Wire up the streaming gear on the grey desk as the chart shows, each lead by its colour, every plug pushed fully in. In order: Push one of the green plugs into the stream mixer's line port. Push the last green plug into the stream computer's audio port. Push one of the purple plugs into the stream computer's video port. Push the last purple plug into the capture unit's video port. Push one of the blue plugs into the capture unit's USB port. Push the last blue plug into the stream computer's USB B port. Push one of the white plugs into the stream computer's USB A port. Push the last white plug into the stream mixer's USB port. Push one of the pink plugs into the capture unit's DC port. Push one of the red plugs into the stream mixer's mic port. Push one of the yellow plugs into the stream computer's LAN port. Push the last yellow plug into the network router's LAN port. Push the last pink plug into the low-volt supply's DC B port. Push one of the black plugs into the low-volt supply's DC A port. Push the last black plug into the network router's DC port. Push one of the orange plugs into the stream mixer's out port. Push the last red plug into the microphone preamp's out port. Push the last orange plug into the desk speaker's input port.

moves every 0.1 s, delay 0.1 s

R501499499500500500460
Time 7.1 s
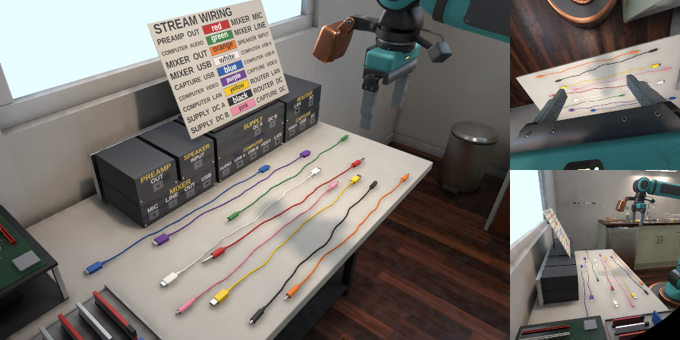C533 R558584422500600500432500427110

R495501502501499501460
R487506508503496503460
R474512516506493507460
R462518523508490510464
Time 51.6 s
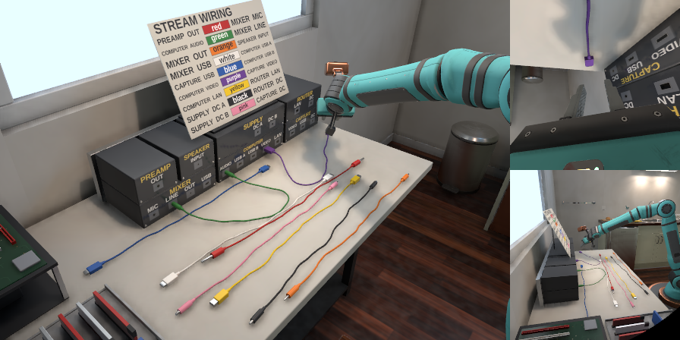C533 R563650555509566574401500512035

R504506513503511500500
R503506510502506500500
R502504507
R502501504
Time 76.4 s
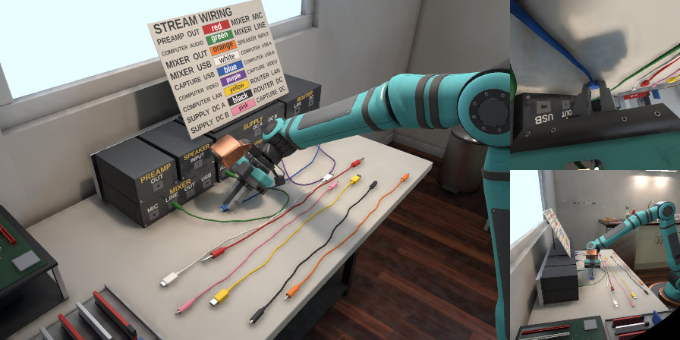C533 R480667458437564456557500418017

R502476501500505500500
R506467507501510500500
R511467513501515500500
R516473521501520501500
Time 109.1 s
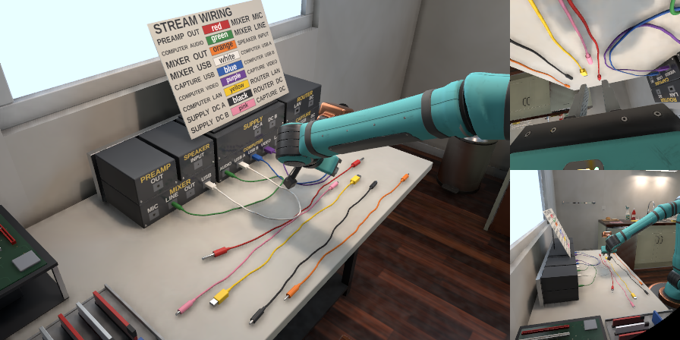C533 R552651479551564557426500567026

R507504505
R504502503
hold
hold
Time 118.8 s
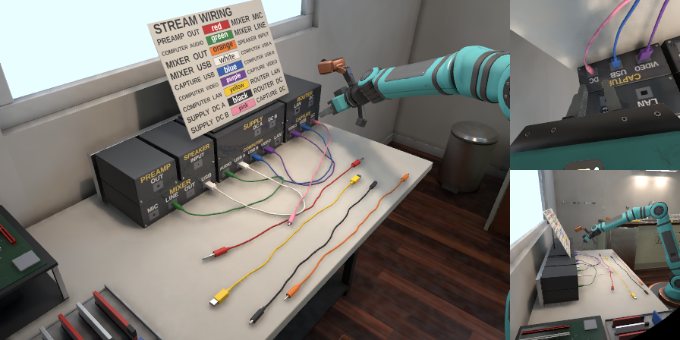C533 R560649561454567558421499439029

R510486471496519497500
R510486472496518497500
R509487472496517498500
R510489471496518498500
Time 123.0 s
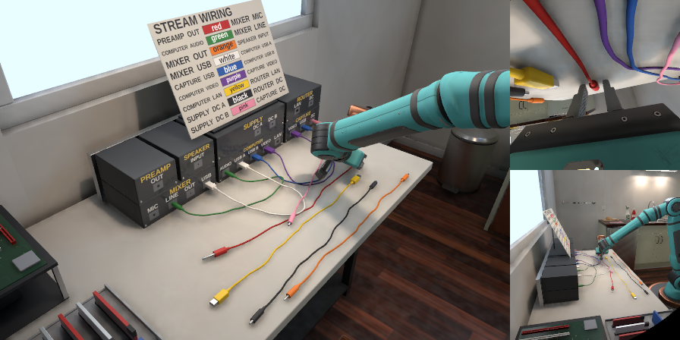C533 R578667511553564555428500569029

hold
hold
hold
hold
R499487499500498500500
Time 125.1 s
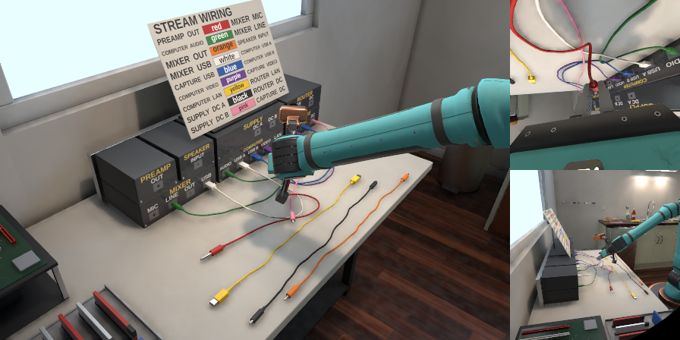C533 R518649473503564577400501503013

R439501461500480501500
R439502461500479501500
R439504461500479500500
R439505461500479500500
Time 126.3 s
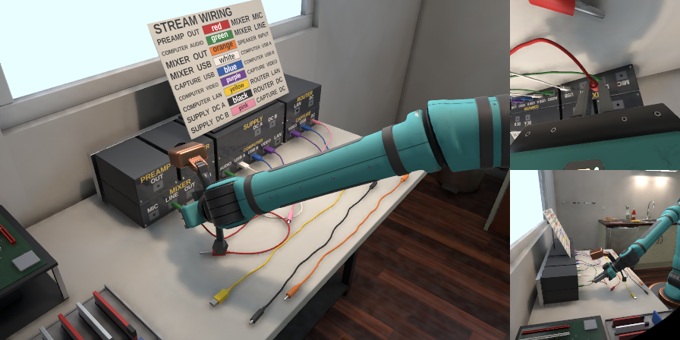C533 R457656435454563562421502439013

R471519503499486501500
R482515509499490501500
R488509510
R493503507
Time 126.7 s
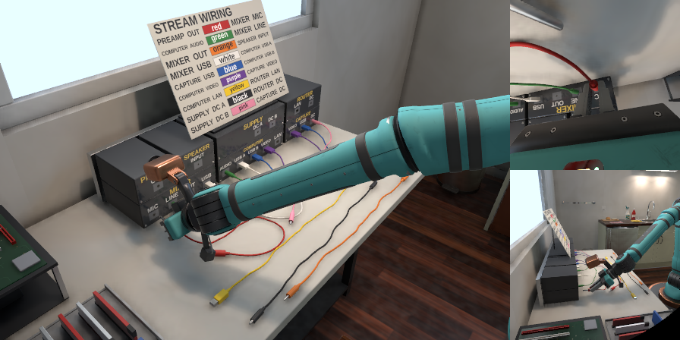C533 R447662435444564553432501427013

R496500505
hold
hold
hold
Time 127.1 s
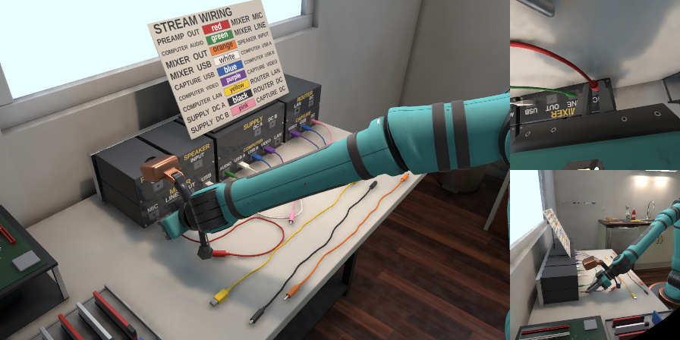C533 R445662436443564552433501426013

hold
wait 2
R502499501
hold
hold
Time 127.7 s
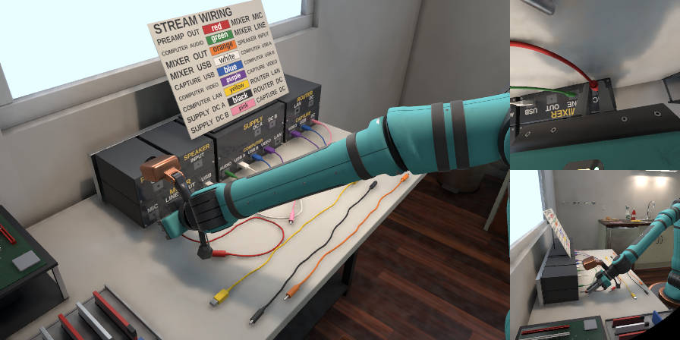C533 R445663436443564552433501426013

hold
hold
R500498501501499498500
R500497502501499497500
R499498502
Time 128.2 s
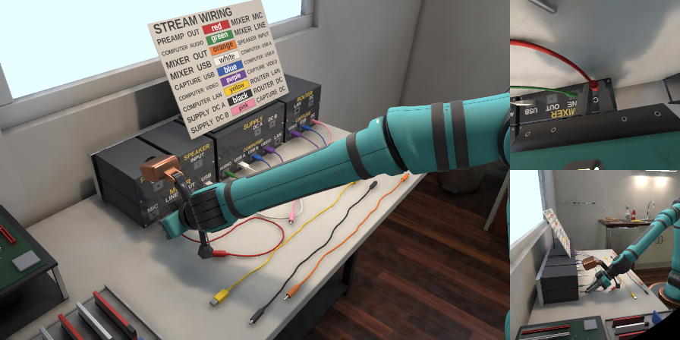C533 R445662437444564552433502426013

R498498503
R497499504
R496498505
R495498506
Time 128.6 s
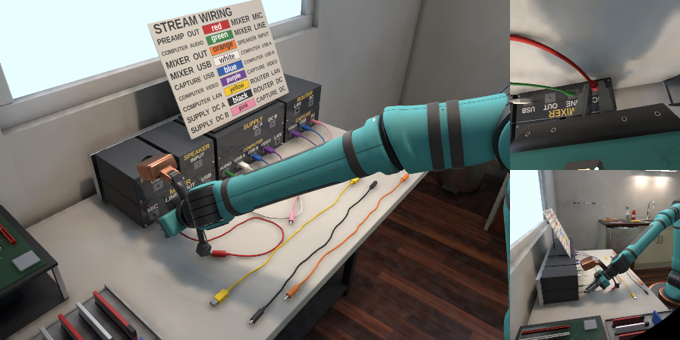C533 R444662438445565552433503426013

R494498507
R493498508
R492498508
R492498509
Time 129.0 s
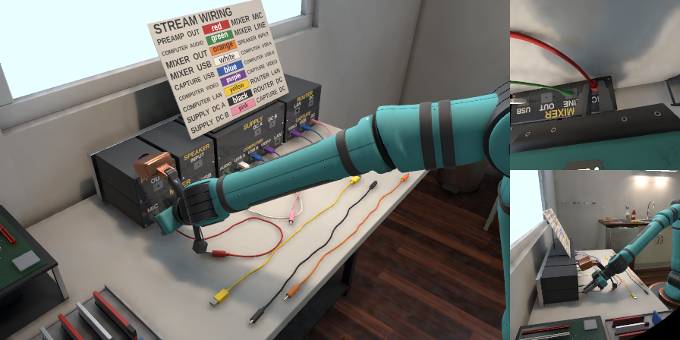C533 R441662440445565552434503425013

R491498509
R491498509501500500500
R490498510
R491499509
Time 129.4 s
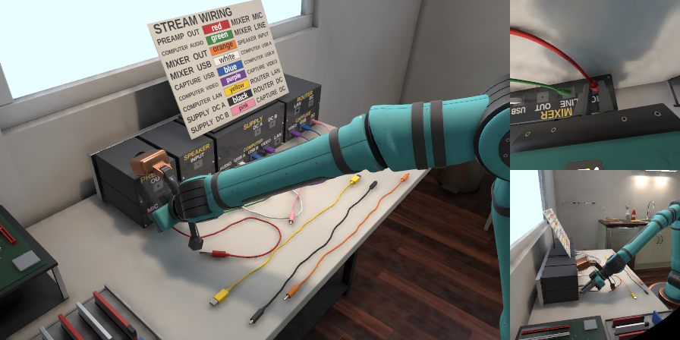C533 R439662442445565552433504426013

R496498505
R499498502
R501498500
R502498499
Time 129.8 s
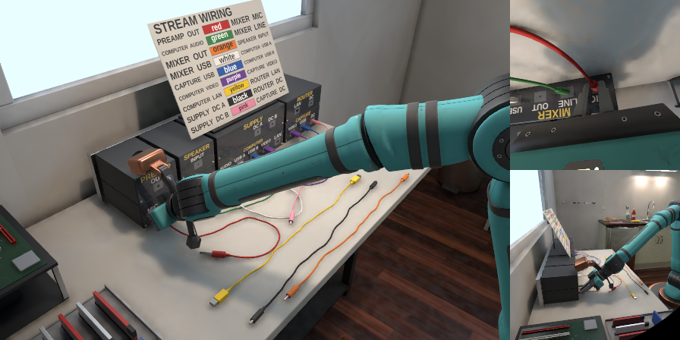C533 R438662443445565552434504425013

hold
hold
hold
R502498500500501500512
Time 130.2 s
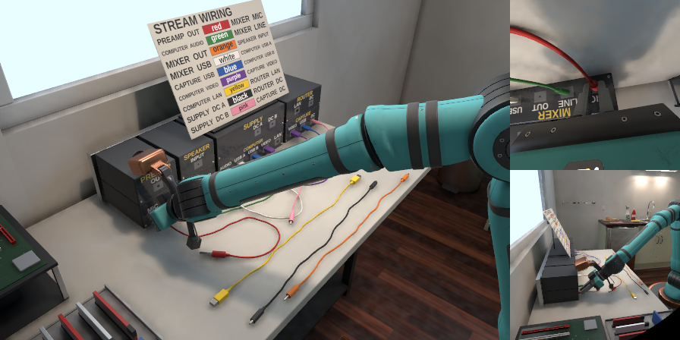C533 R438662443445565552434504425013

hold
hold
hold
R503492498
R506482494500499500500
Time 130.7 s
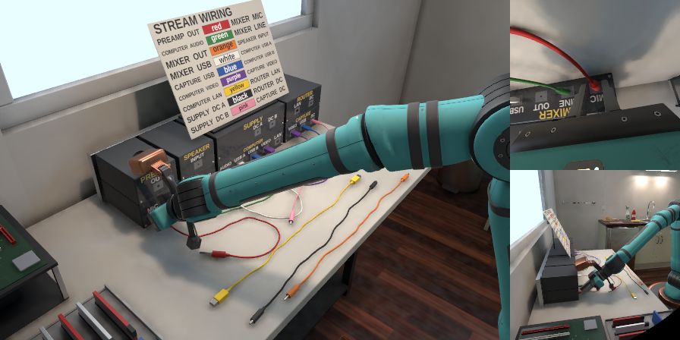C533 R439662443445565553433504426025

R511472489500497500500
R516468485499493499500
R518472483498489498505
R518479482497486498500
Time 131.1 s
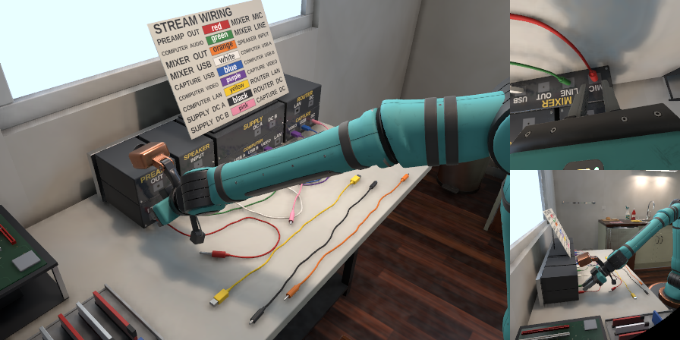C533 R442654439443566550437504423027

R517485482497485497500
R516487483497485497500
R516487484498486497500
R516488483498485497500
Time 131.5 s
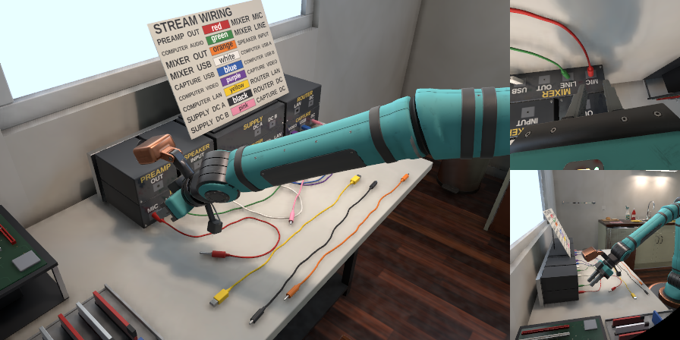C533 R448649433438569538451504413030

R517488481498484497500
R519486479497482496500
R520485477498480496500
R522485475498477496500
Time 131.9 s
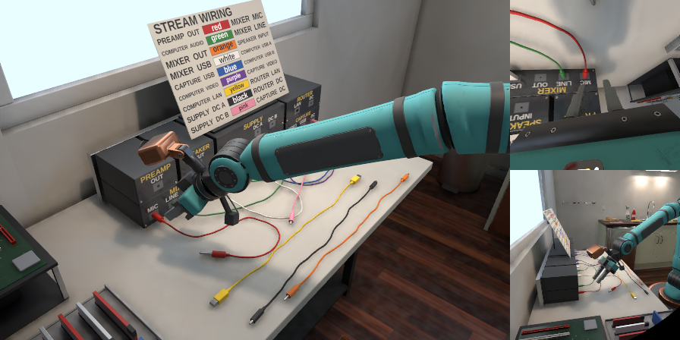C533 R453645427436573524468503405030

R524488473498476497500
R525490472498475498500
R525493472499475499500
R525495472499475500500
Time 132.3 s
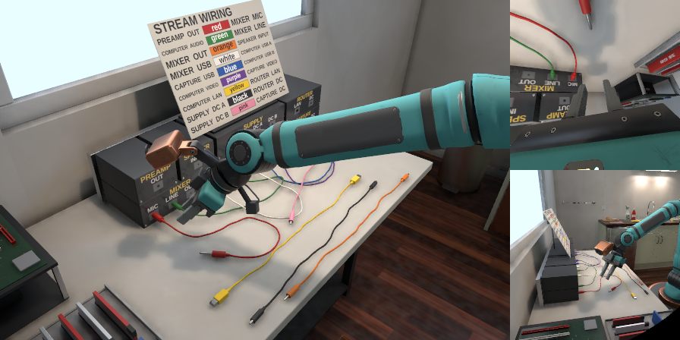C533 R461642418434575505495503400030

R525498472499475501500
R525502473498475502500
R525505474498475503500
R525508474497475504500
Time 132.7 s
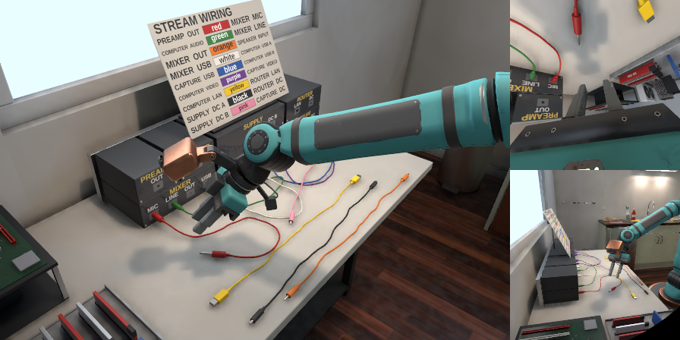C533 R469641409434574486524502403030

R525510474497475504500
R525511474497475504500
R525512474496476504500
R524513475495476504500
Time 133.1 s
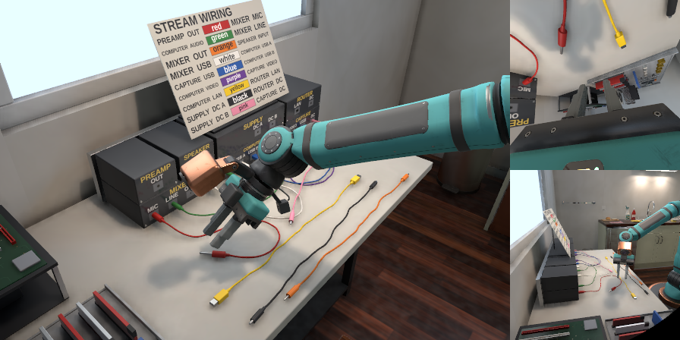C533 R477645400438570465550502414030

R521513476495478504500
R516514477496481503500
R509513480497486502500
R502511484
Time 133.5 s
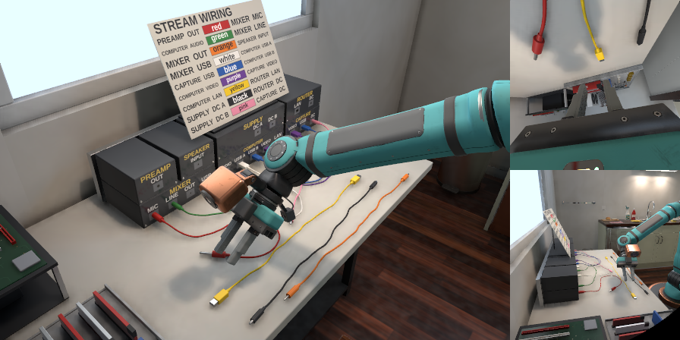C533 R484649392445565448569501428030

R499508489499496500500
R498505493
R499503496
hold
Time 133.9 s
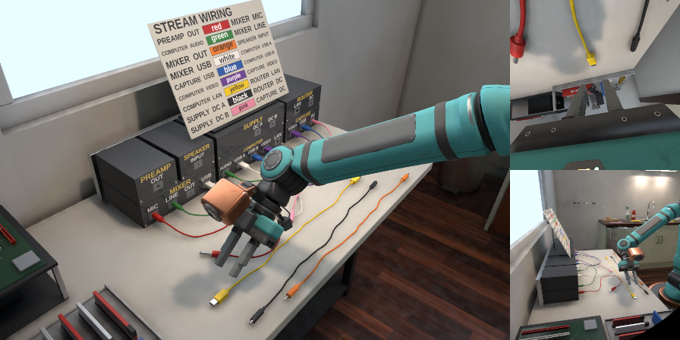C533 R483652389448564444573500432030

hold
hold
R498509497500499500500
R496521495500498500500
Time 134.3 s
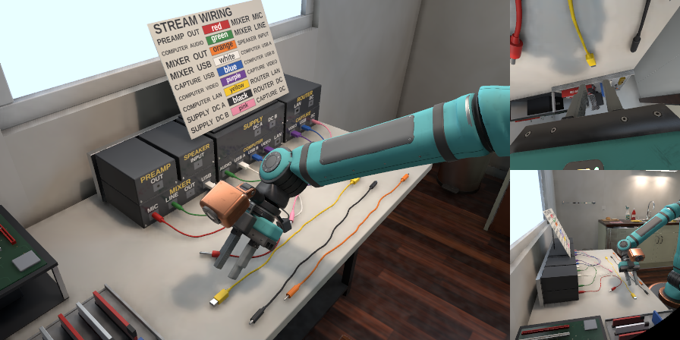C533 R483653388448564444573500432030

R495530494500497500500
R497532495
R499526496
R500519497
